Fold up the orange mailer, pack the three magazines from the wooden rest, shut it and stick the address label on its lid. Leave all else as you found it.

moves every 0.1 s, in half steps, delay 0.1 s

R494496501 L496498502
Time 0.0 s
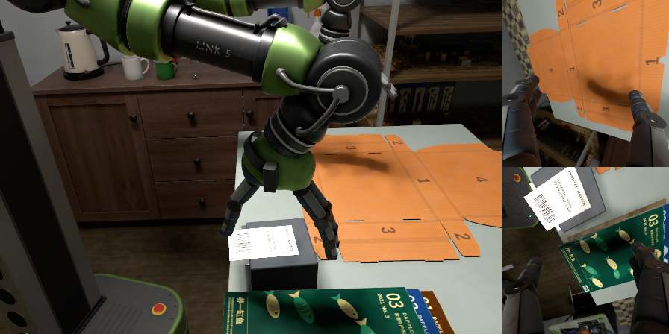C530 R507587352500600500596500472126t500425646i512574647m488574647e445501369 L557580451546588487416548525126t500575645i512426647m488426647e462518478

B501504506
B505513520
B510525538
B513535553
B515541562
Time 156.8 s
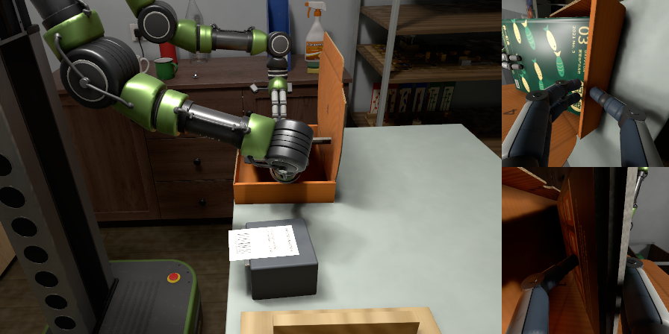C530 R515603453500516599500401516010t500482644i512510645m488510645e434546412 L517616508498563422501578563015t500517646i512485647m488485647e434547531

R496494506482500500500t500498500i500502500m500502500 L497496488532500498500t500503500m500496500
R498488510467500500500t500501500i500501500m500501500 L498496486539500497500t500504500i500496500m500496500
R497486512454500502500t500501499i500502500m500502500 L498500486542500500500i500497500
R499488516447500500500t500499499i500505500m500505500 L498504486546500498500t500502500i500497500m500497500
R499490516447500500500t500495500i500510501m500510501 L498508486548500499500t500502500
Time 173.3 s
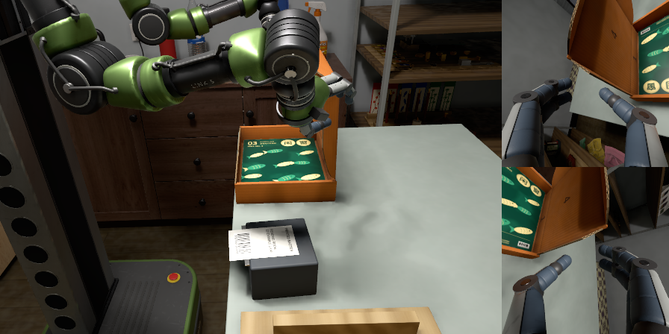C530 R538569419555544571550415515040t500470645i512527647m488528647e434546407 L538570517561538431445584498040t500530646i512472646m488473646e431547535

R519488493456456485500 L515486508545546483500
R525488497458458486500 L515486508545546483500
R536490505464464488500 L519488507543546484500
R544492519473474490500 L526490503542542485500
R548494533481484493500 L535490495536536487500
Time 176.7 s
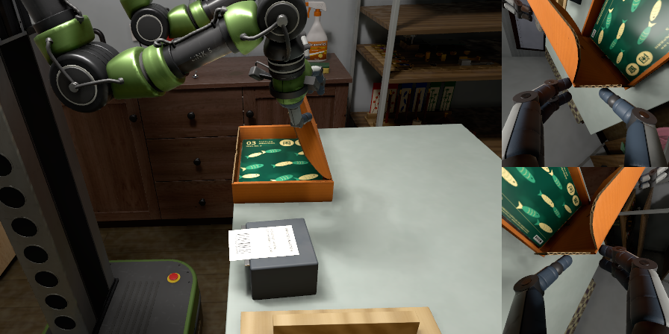C530 R526572432539562568530421554039t500471645i512527647m488528647e426549414 L527572505538562431470579554040t500530646i512472646m488473646e427549529

R448532526496498502500 L448530474504500503500
R463524524499498503500 L463524478t500496500
hold
Rt500505500 Lt500492499
R497502512503500501500t500507500 Lt500490499
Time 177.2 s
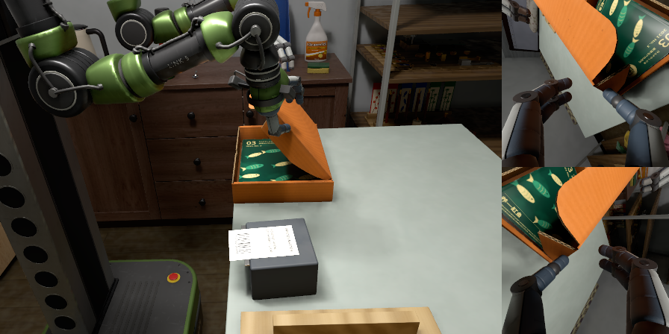C530 R518577435538565566531424557044t500466646i512527647m488528647e419551415 L519577503537565434469576557046t500535646i512472646m488473646e420551528

R499502512t500508499 Lt500489499
Rt500509499 Lt500488499
Rt500510499 Lt500487498
Rt500511499 Lt500487498
Lt500486498
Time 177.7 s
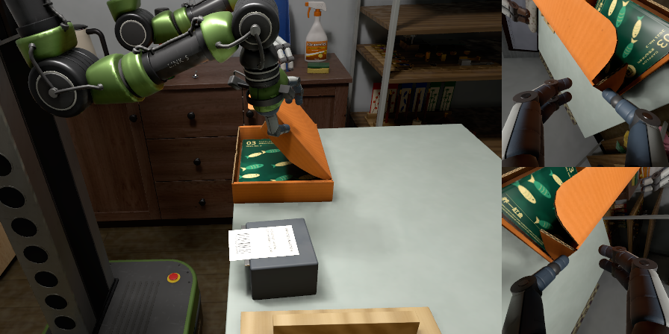C530 R518577435538565566531424557043t500467646i512527647m488528647e419551415 L519577503537565434469576557044t500534646i512472646m488473646e420551528

Rt500511499 Lt500486498
Rt500511499 Lt500485498
Rt500511498
Rt500511498 Lt500485498
Rt500511498
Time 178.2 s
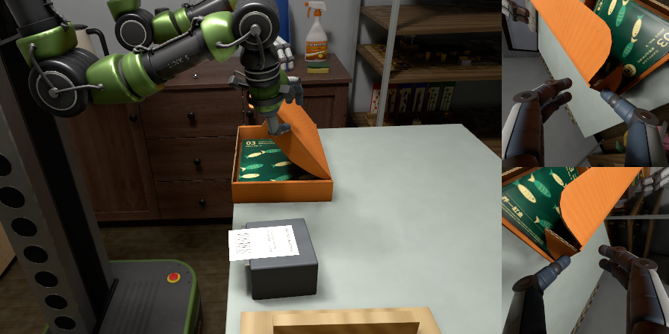C530 R518577435538565566531424557041t500470646i512527647m488528647e419551415 L519577503537565434469576557041t500531646i512472646m488473646e420551528

hold
hold
R483514515503500501500 L484510485498502501500
R466526518501500502500t500511499 L471524485499502503500
R457538520499500503500 L459536484502502504500t500487497
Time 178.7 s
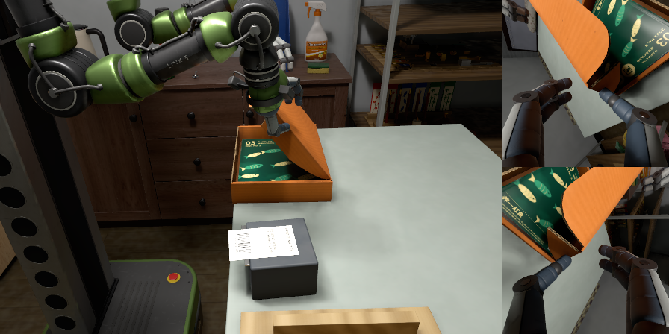C530 R516578435538566565531425558039t500471645i512527647m488528647e417551416 L517579503536566434469575558040t500529646i512472646m488473646e418551528

R455544521498500505500 L459540484504502505500
R458548520496500506500 L461544483504502505500
R463550520496500506500 L466548483504500505500
R466554518496500506500 L468552484504500505500
R470556516498500505500 L471552485504500505500
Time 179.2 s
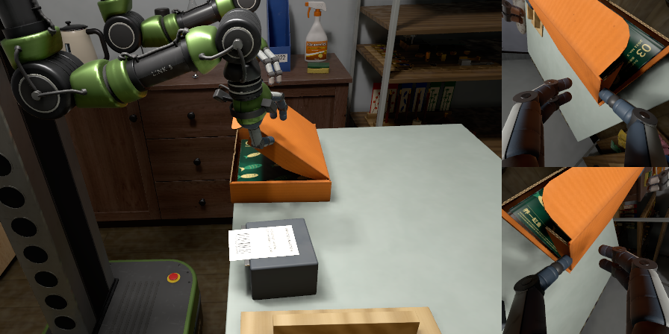C530 R508587435536571561534430562038t500472646i512527647m488528647e410552417 L509587503534571438467570563039t500528645i512472646m488473646e411552527

R474558515498500505500t500509498 L475554485504500505500
R475558514498500505500 L478556486504500505500
R479560512498500505500 L481558489
R483558510t500507499 L484556490
R489542510 L489540490498500501500t500489498
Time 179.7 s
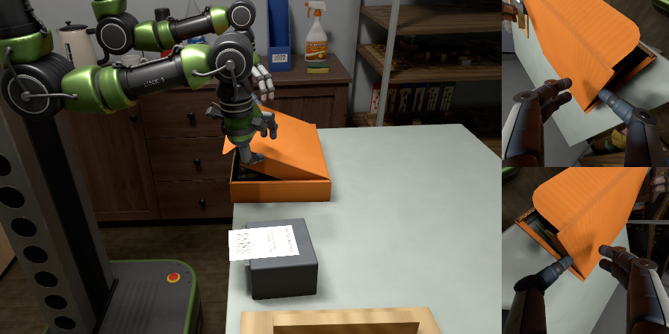C530 R503598436533575558536433565037t500473645i512527647m488528647e405552417 L505598503532575442465567566038t500527645i512472646m488473646e407552527

Rt500506500 Lt500490499
L499508489
R500506509t500505500 Lt500491499
Lt500491499
hold
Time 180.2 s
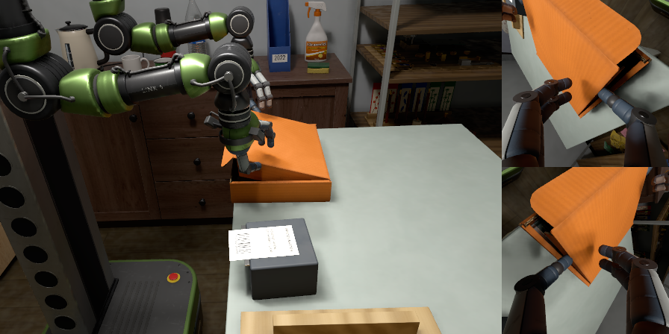C530 R503601436533575558537434565038t500472645i512527647m488528647e404552417 L504601503532575442465566566038t500528645i512472646m488473646e406552527

Rt500505499
hold
R501502506 L500496496t500491498
R500506500 L501482517
R497510495502500499500t500505500 L501464535496496502500t500494499
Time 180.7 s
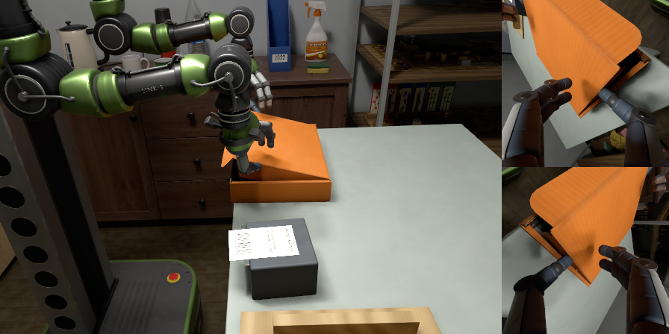C530 R503601435533575558537433565037t500473645i512527647m488528647e404552417 L504601504532575442465566566038t500528646i512472646m488473646e406552527

R491520500502502499500t500503500 L491438528498480501500i500503500m500502500
R485524505502504499500 L479422508500464500500t500496499i500506499m500505499
R484520508t500499501 L462422471502452499500t500496499i500507499m500506499
Rt500498501 L449436442501446497500t500501501i500503501m500503501
Rt500497501 L440458420499444498500t500499500i500501500m500500501
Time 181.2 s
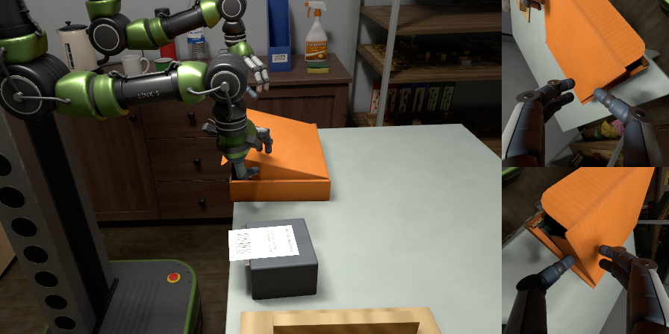C530 R501605436534574558537433564035t500475646i512527647m488528647e402552417 L500588503544575451451566557025t500520644i512478646m488477646e400552527

Rt500497500 L438478405499444498500t500495499i500504499m500504499
Rt500497500 L440496396498446496500t500502501i500501500m500501500
Rt500497500 L442512390498448496500t500503501
L446526389496448497500i500498501
Rt500499500 L450534389495450498500
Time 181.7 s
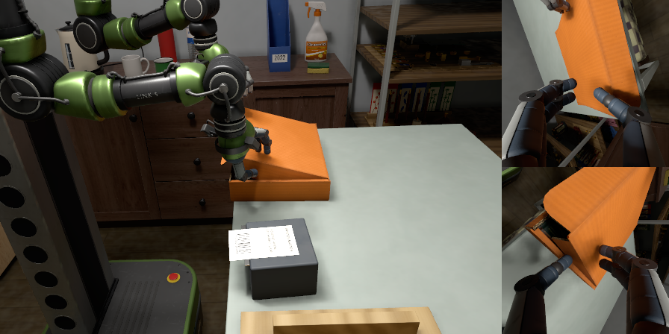C530 R501605436534574558538433564039t500471646i512527647m488528647e402552417 L489587483561574471435568535027t500522645i512479646m488478646e392552532

L461542399494452496500
L476546412495458498500
L495546434496468497500
R497494495 L509538454497478499500
R498482472 L512524474497488499500
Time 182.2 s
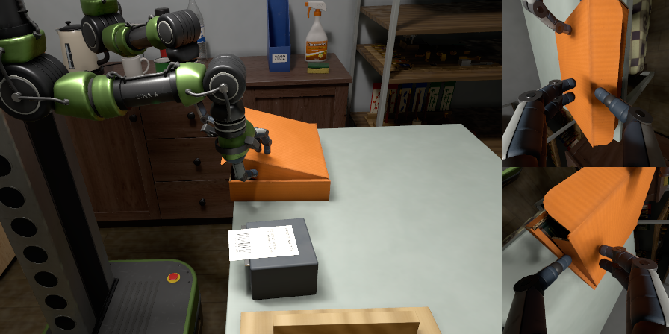C530 R501605436534574558538433564039t500471646i512527647m488528647e402552417 L485595468568572486430569516027t500523645i512478646m488478646e396552532

R508468456497498499500t500498500i500503500m500502500
R549466468489492494500
R596472497477486489500i500502500m500502500 L498500501
R633484528468482484500
R648494548466480483500
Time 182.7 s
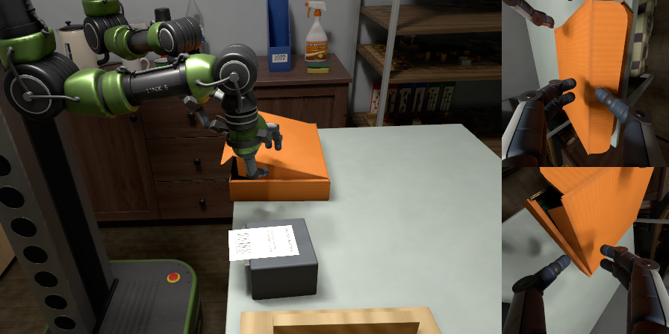C530 R512600432534577553531437572043t500469646i512530647m488529647e412552417 L486597465569572488429570512027t500523645i512478646m488478646e399552530

R645504560463480482500
R639516570463480482500
R623534579462480480500
R609552586462478480500
R587578592464478479500
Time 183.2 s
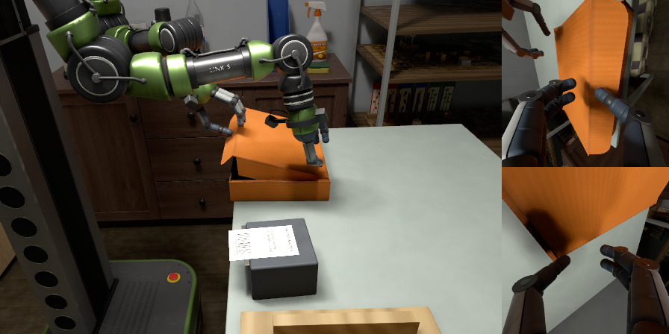C530 R538604443537584539515453587043t500469646i512530647m488530647e432547422 L487597466569572488429570512027t500523645i512478646m488478646e399552530

R564588589467480482500
R535570565476486487500
hold
hold
hold
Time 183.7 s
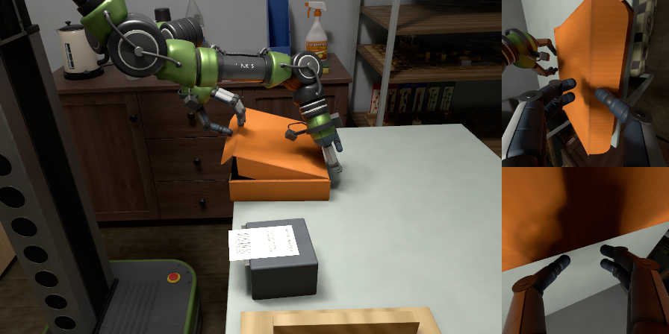C530 R549617457541587528501469595043t500469646i512530647m488530647e446539432 L487597466569572488429570512027t500523645i512478646m488478646e399552530

hold
hold
hold
R500500500 L500500500
R500500500 L500500500
L500500500
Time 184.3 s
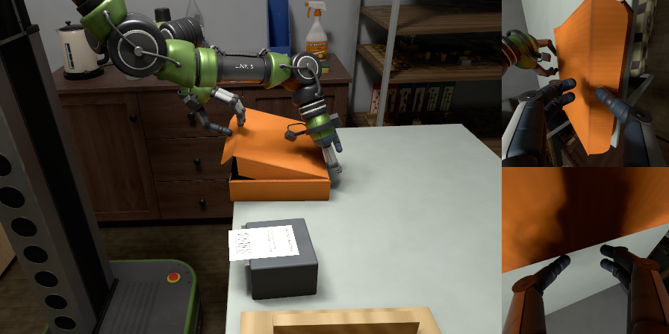C530 R548617457541587528501469595043t500469646i512530647m488530647e446539432 L486597466569572488429570512027t500523645i512478646m488478646e399552530

R499500498
hold
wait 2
R489502505 L498506505
R482506508500502500500 L498514510
R481506507 L503518512
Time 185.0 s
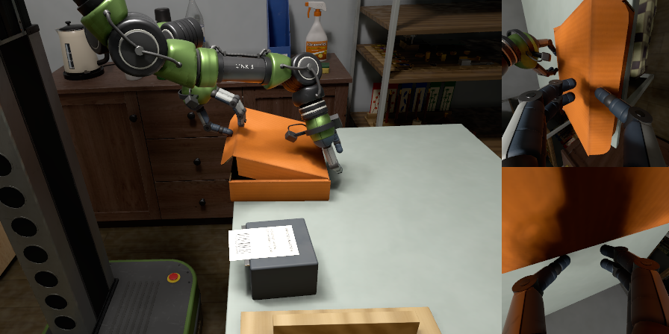C530 R548618457541587528501469595043t500469646i512530647m488530647e446539432 L487598466569572488429570512027t500522645i512478646m488478646e398552530

L511520508
R495500503 L520520504
L524520500500502500500
L529518500
L528516498
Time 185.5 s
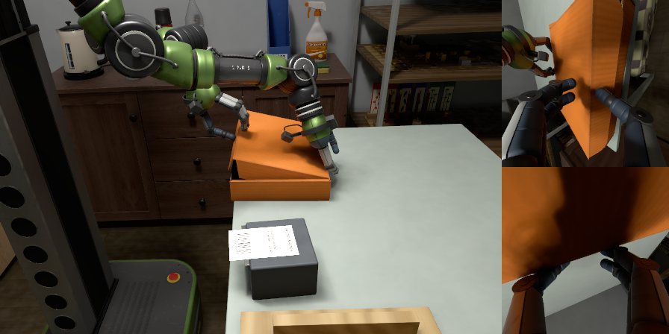C530 R547618457542587527502469595043t500469646i512530647m488530647e445540432 L489601467568572488429569513029t500524645i512478646m488478646e399552530

L522510499
L514508498t500497500
Ri500501500 L508514498500500500500
L504526498501500502500t500494500
L501538497502500504500t500493500
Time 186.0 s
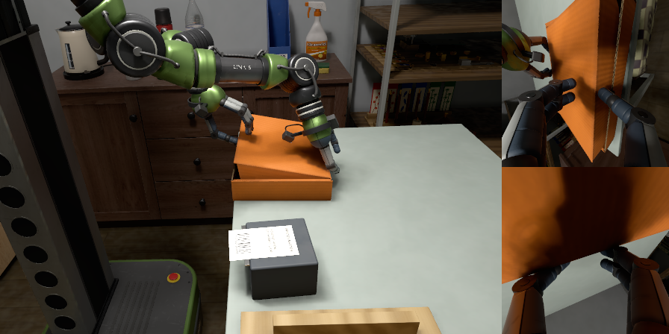C530 R547618458542586527502469595043t500469646i512529647m488530647e446539432 L491605467567574488428568513032t500527646i512478646m488478646e401552528

L501540497501500506500
Rt500500499 L501530497t500492499
hold
Ri500502499 Lt500492499
hold
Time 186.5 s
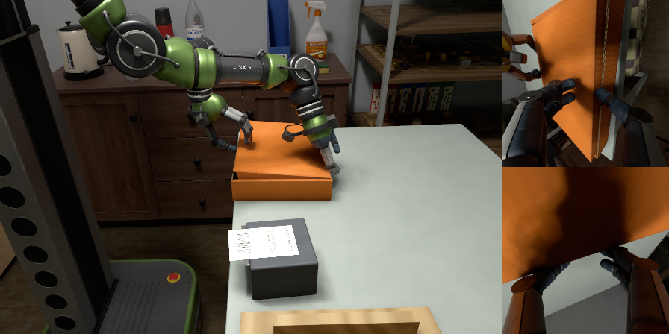C530 R547618458542586527502469595043t500469645i512529647m488530647e446540432 L490610467564576488425565514028t500523646i512478646m488478646e402552527

hold
Ri500502500
L504500500t500499499i500497500m500498500
Rt500500501 L497500504
Ri500502500 L490500507499500498500t500503499i500495500m500495500
L482500508500502500500t500503500
L480508509501502502500t500507500i500495500m500495500
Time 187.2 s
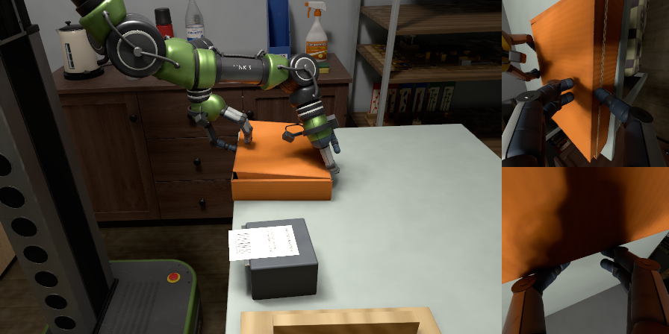C530 R547618457542587527502469595043t500469646i512530646m488530647e445540432 L489610468564576488425565514031t500523645i512475647m488475646e400552528

L481522507t500508501m500496500
Ri500501501 L488534503
L494538501
L498538501t500501500
L500538500
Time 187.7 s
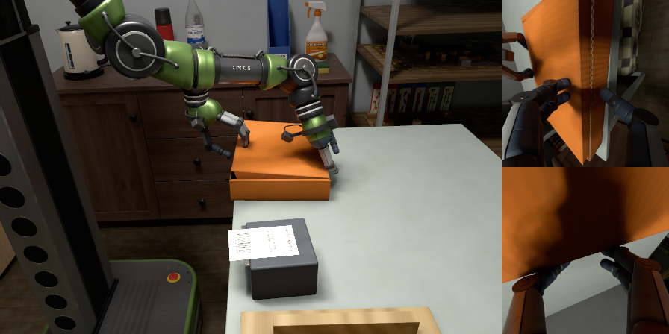C530 R547618457542587527502469595044t500469646i512531647m488530647e445540432 L487614469563577488425564514043t500531645i512470647m488470647e399552529

L500532500
Ri500500499 L500522500
R498482501i500500499 L500490500
R500448500 L500448500
R487428482506506499500t500503499i500498500m500498499 L503422512504510503500t500503500i500497500m500497500
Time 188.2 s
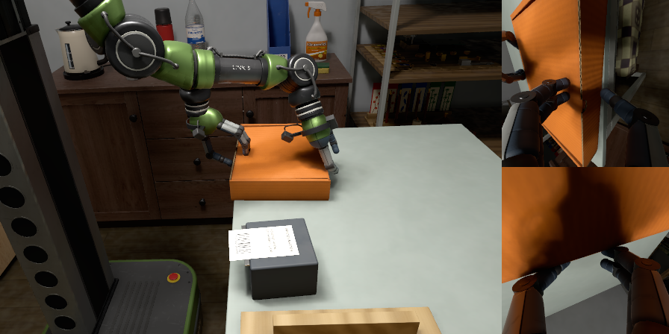C530 R547617458542587527502469595044t500469646i512530646m488530647e444540432 L487619469563576488425564514044t500531645i512470646m488470646e400552529

R454430449515516499500t500509498i500494500m500494499 L504420531512524507500i500497500m500497500
R421448416527526501500t500515496i500489498m500489498 L510440549520540510500t500505500i500495500m500495500
R399464397533532500500t500502500i500496500m500497500 L516458557525548515500i500496500
R392476392536536501500t500500502i500496501m500497501 L526472556526552514500t500505500i500494500m500495500
R389486391536538501500t500500501i500499500m500499500 L534484553527554516500t500504500
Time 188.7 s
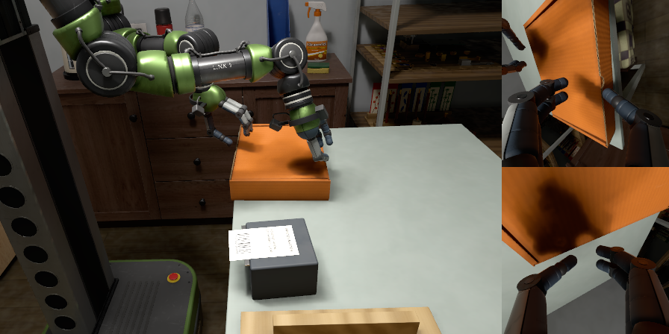C530 R535606445546583533514456589027t500478644i512523645m488523646e426549422 L489606476555581483427557536053t500536645i512466646m488466646e400552528

R390494393536538501500t500510497i500493498m500493498 L539492550527554516500i500497500
R388500393536536501500t500501500i500499500m500499500 L544498548527554516500
R390504393536536501500t500507498i500494499m500494499 L548502546527554516500
R390510393536536501500t500496503i500501502m500501502 L550504541527554516500
R392512392536538501500t500503500i500498500m500498500 L551504538527554516500
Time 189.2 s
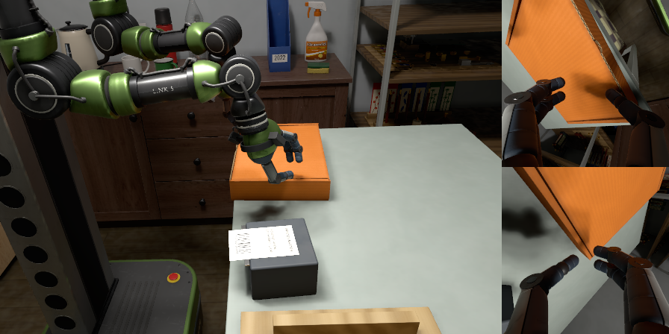C530 R514605424554574540535437569019t500483644i512519645m488519645e401552417 L497605486539590481442540570059t500539645i512462646m488463646e410552523

R393516389536538501500t500496502i500502501m500502501 L552504535527554516500
R396516387534538502500 L553502533526554514500
R400516386533538500500 L552500531526554514500
R405514383533536500500 L548498528526554514500
R408514380536536501500 L548494526527554516500
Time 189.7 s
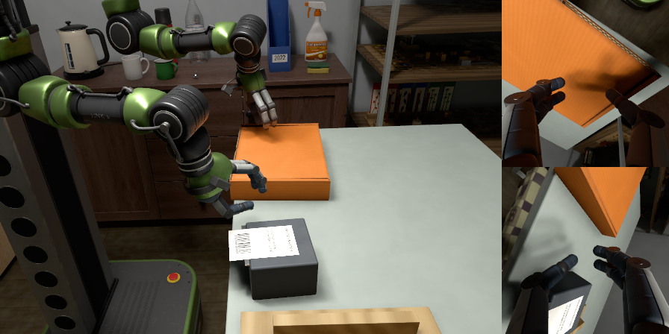C530 R496608403564565542549424543023t500480646i512520646m488520646e390552422 L506606492524596485466522591059t500539645i512462646m488463646e420550519

R413510375536536501500 L544490523527554516500
R419506370536538501500 L541484521527554516500
R436502391529532500500 L538478520527554516500
R458500429 L534472517527554516500
L526474514521546512500
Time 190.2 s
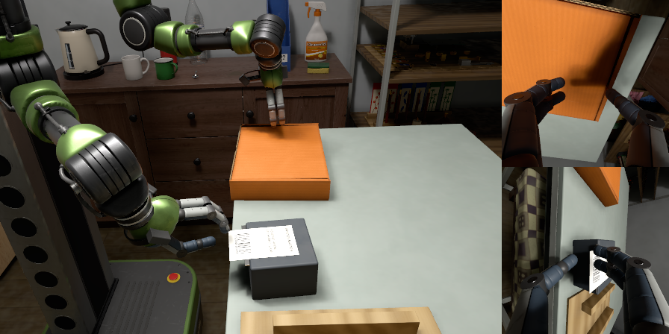C530 R478610377575554539556417508023t500479646i512520646m488520646e395552425 L516604497508600499505501600059t500539645i512462646m488463646e432546514

R493498490 L514482511514530507500
hold
R498498501
hold
L498498501500500500500
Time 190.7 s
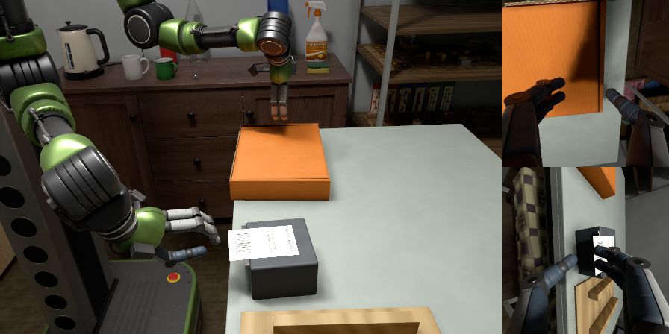C530 R477610374575554538556417506023t500479646i512520646m488520646e396552424 L519601499504600506522493597059t500539645i512462646m488463646e433546513

hold
hold
hold
L498500501
R497498504
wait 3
R521500503501500493500t500501500
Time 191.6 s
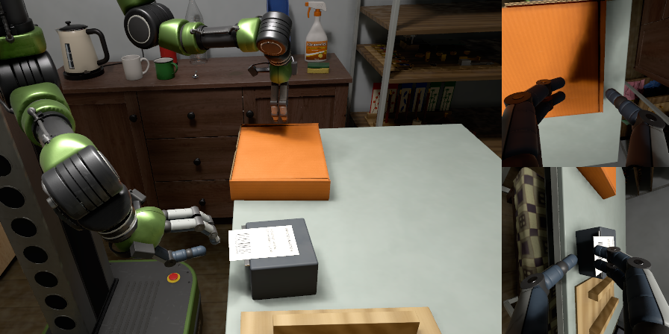C530 R477610375575554538556418506023t500479646i512520646m488520646e395552424 L519601499504600506522493597059t500539645i512462646m488463646e433546513

R544504504503500483500t500502500i500498500m500498500
R557506504502500475500t500504499
R554506503502500472500t500503500i500497500m500497500
R546504503502500472500t500504499
R537502505502500475500t500509497i500494498m500494498
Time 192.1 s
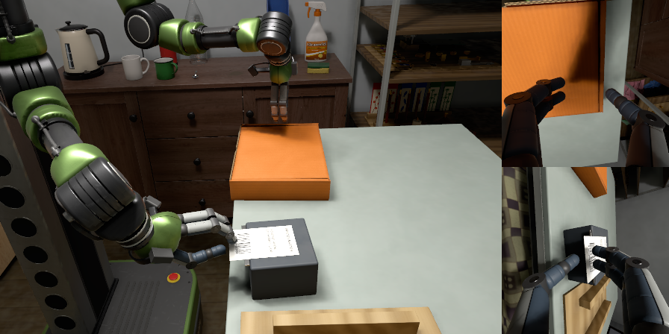C530 R487611375582542539544410504017t500483645i512518646m488517646e397552421 L519601499504600506522493597059t500539645i512462646m488463646e433546513

R522502505500500482500t500501500i500499500m500499500
R511500504t500498501
Ri500501501
Rt500502501i500498501m500498501
R498498501t500504500i500496500m500496500
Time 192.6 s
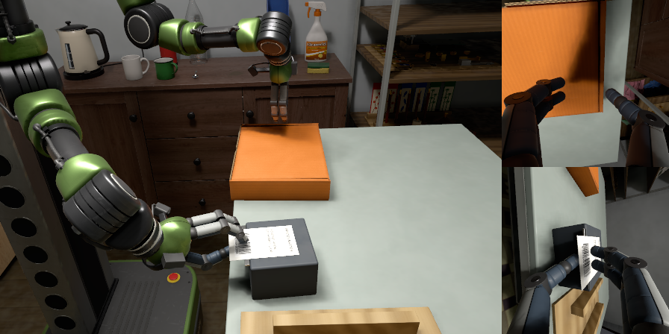C530 R490611376585535539537407504015t500484645i512516646m488516646e398552421 L519601499504600506522493597059t500539645i512462646m488463646e433546513

Rt500505500i500495500
Rt500505500i500495500m500495500
Rt500505500i500495500m500496500
Rt500505500i500495500m500496500
Rt500505500i500495500m500495500
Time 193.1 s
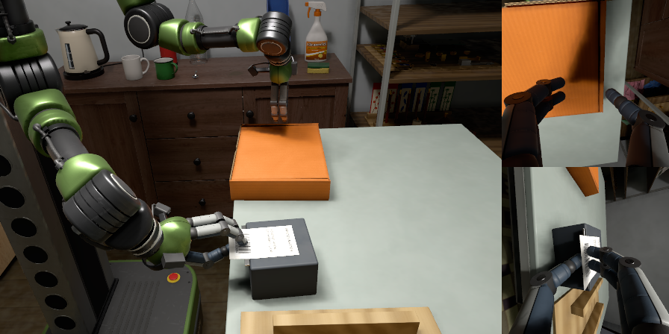C530 R490611376585535539537407504001t500491645i512510647m488510647e398552421 L519601499504600506522493597059t500539645i512462646m488463646e433546513

Rt500503500i500495500m500499500
Rt500509496i500494497m500493497
Rt500518489i500487493m500486493
Rt500524483i500482489m500480489
Rt500522485m500481490
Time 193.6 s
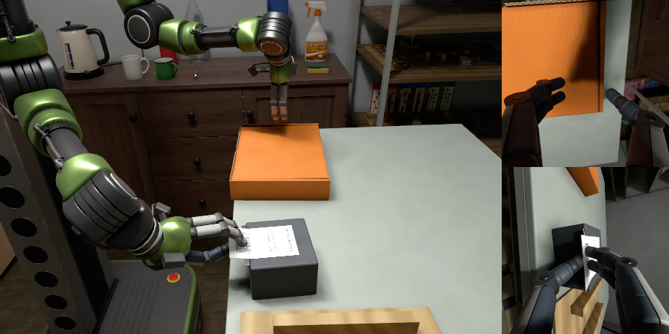C530 R490611376585535539537407504000t500495644i512507646m488508646e398552421 L519601499504600506522493597059t500539645i512462646m488463646e433546513

Rt500522486i500480490m500480490
Rt500522487
R496498500501500497500
R496492500502500486500
R496482500503500474500
R493472499503500468500
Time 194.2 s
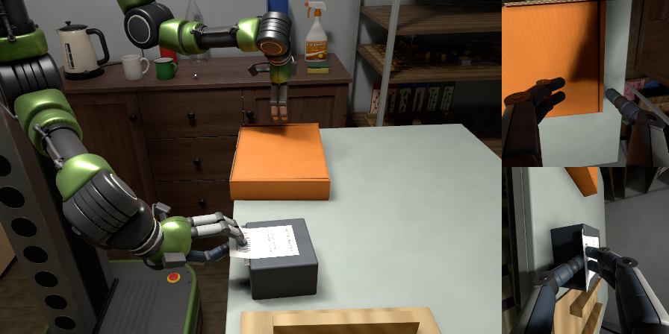C530 R490610376586533539535406504000t500495644i512507646m488507646e398552421 L519601499504600506522493597059t500539645i512462646m488463646e433546513

R491462500502502471500
R487462501501502479500
R487460501500500487500
R485460501501500493500t500516491i500484492m500486493
R482462500t500514493i500485493m500488495
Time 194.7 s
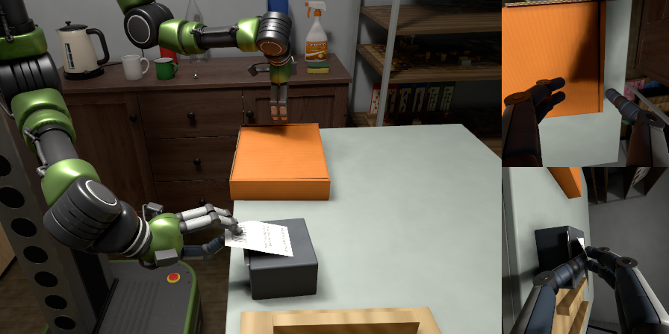C530 R489604375590518539518402502000t500496644i512507646m488507646e396552424 L519601499504600506522493597059t500539645i512462646m488463646e433546513

R478464499
R475466498
R472468498
R471470498
R478478501
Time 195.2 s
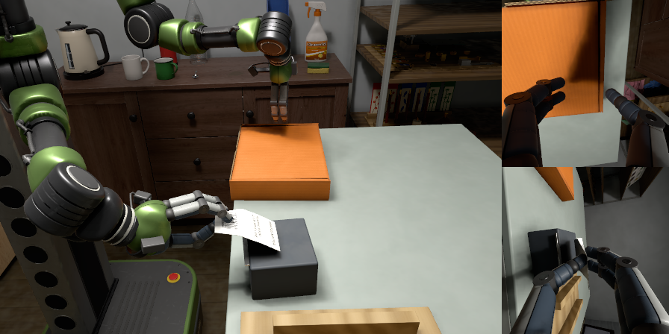C530 R484596375591517539517402502000t500495644i512507646m488507646e395552427 L519601499504600506522493597059t500539645i512462646m488463646e433546513

hold
hold
hold
hold
R513498536499482498500
R528498573500464500500
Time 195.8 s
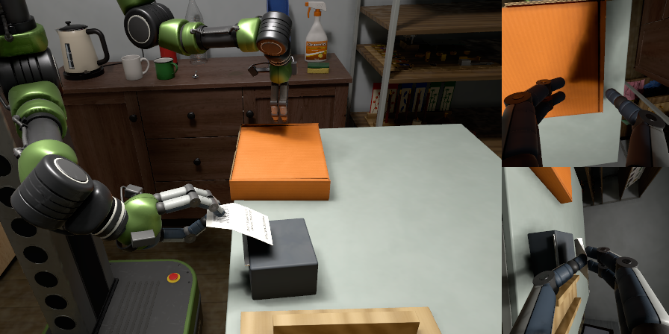C530 R482594375590516539517401502000t500495644i512507646m488507646e395552428 L519601499504600506522493597059t500539645i512462646m488463646e433546513

R540498605498450501500
R545498616498444501500
R544498618498444501500t500517491i500483491m500485492
R545498620500442500500t500519489i500481490m500483491
R545496620500442500500t500521488i500479489m500481490
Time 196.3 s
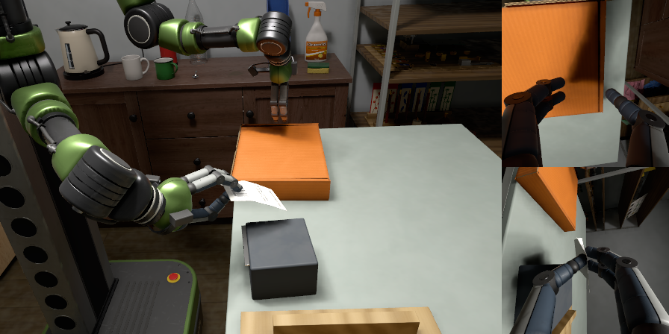C530 R490594396572517567516402508000t500495644i512507646m488507646e396552422 L519601499504600506522493597059t500539645i512462646m488463646e433546513

R545498620500442500500
R547496619500442500500
R548498621500442500500
R549496623500442500500
R549498623500444500500
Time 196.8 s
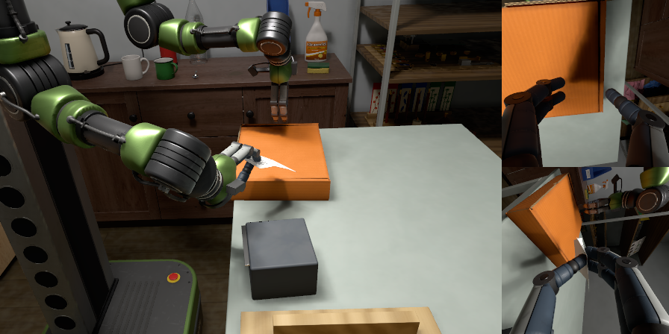C530 R498594418544517588512402513000t500496644i512507646m488507646e403552416 L519601499504600506522493597059t500539645i512462646m488463646e433546513

R549496623500444500500
R549496623500444500500
R551496622500442500500
R549498623500444500500
R545502616500448500500
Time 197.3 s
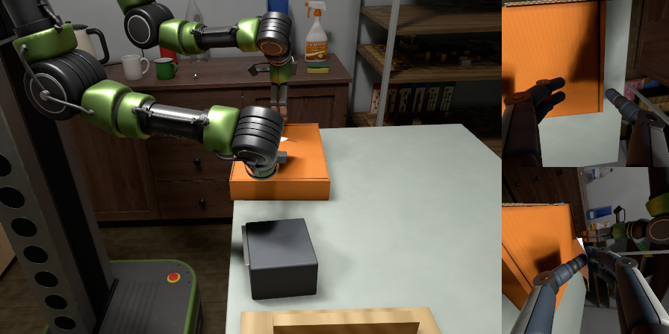C530 R508594445503517599506402517000t500496644i512507646m488507646e428548412 L519601499504600506522493597059t500539645i512462646m488463646e433546513

R539506603500454500500
R529516581498464501500
R518526558496474500500
R508538532489486501500
R503544512480494500500t500518490i500481489m500484491
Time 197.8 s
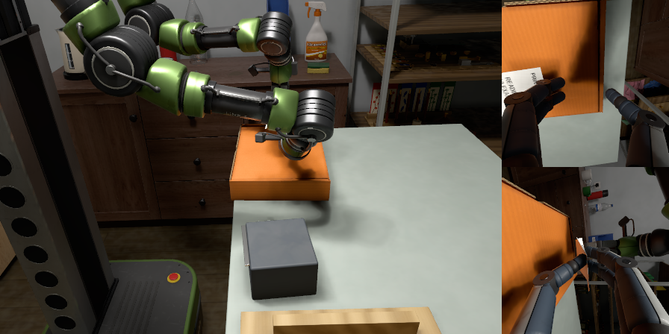C530 R515597462476517595501402518000t500496644i512507646m488507646e448540415 L519601499504600506522493597059t500539645i512462646m488463646e433546513

R499542498470498501500t500513494i500484492m500487494
R498536490461500501500
R496528491454500502500
R496524491453500502500t500514493 L498500496
R499518494453502502500 L496514478
